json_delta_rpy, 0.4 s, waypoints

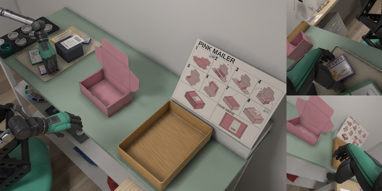R 438 -349 1003, 24 9 -97, 91 32 25, 50, tips 15 14 125, 21 79 125, 4 79 125, -12 80 121, -28 82 109. L 377 244 822, -4 -2 -100, -13 99 -2, 86, tips 15 4 124, 21 -97 125, 4 -98 125, -13 -98 122, -27 -95 107. Base. Camera 507 -1064 1947, 20 63 -75, 95 -31 0

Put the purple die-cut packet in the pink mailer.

{"right": {"position": {"x": -0.2, "y": -0.1, "z": 0.1}, "thumb": {"thumb_x": 0.0, "thumb_y": 0.4, "thumb_z": 0.2}, "index": {"index_x": 0.0, "index_y": -0.6, "index_z": 0.0}, "ring": {"ring_x": 0.0, "ring_y": 0.1, "ring_z": 0.0}, "little": {"little_x": -0.1, "little_y": 0.0, "little_z": 0.0}}, "left": {"position": {"x": -0.7, "y": 0.1, "z": -6.3}, "rotation": {"roll": 0.1, "pitch": -0.1, "yaw": 0.0}, "grip": 0.91, "thumb": {"thumb_x": 0.0, "thumb_y": 0.3, "thumb_z": 0.1}, "ring": {"ring_x": 0.0, "ring_y": 0.2, "ring_z": 0.0}, "little": {"little_x": -0.8, "little_y": -3.8, "little_z": -1.2}}, "base": {"forward": 0.1, "left": 0.3, "turn_left": 0.0}}
